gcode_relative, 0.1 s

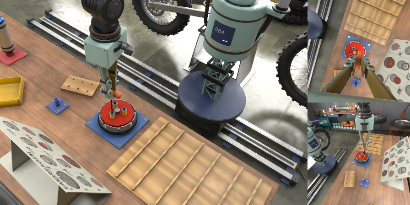R 959 -47 212, 0 0 -100, 97 23 0, 16. Base. Camera 1454 473 960, -55 -37 -75, -61 79 6

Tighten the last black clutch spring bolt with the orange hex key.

G91 G1 X0.0 Y0.0 Z0.0 A0.0 B-0.1 C-8.9 S1.3
